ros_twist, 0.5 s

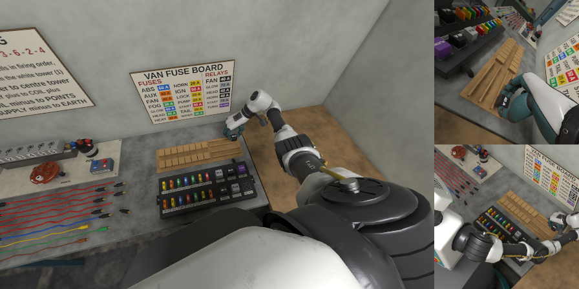R 493 -327 47, 0 0 -100, 20 98 0, 26, tips 15 24 124, 24 64 126, 7 65 126, -10 40 66, -22 39 60. Base. Head -25 55. Camera 57 -36 720, 52 -24 -82, -42 -91 0

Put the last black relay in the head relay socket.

twist: {linear: {x: 0.001, y: -0.001, z: 0.026}, angular: {x: 0.00, y: 0.00, z: 0.00}}
gripper: {position: 0.008}
thumb: {thumb_x: 0.002, thumb_y: 0.044, thumb_z: -0.010}
index: {index_x: -0.002, index_y: -0.012, index_z: -0.006}
middle: {middle_x: -0.001, middle_y: -0.012, middle_z: -0.008}
ring: {ring_x: 0.000, ring_y: -0.001, ring_z: -0.008}
little: {little_x: 0.002, little_y: 0.000, little_z: -0.007}
cmd_vel: {linear: {x: 0.000, y: 0.000}, angular: {z: 0.000}}
head: {pan: 0.00, tilt: 0.00}
